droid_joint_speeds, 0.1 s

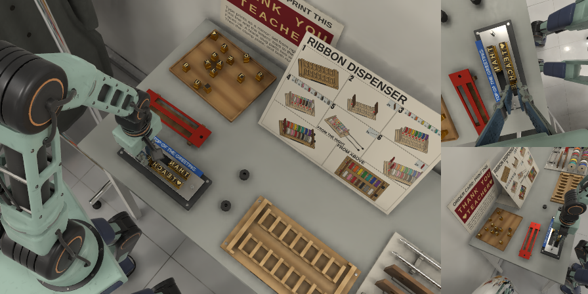R joints -26 16 1 141 -1 22 -77, 297 137 66, 1 0 -100, -96 -26 -1, 14. Torso joints 364. Camera 172 -299 1129, 25 30 -92, 81 -59 3

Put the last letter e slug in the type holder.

[0.05, 0.06, 0.00, 0.01, 0.00, -0.07, -0.05, 0.94, 0.000]
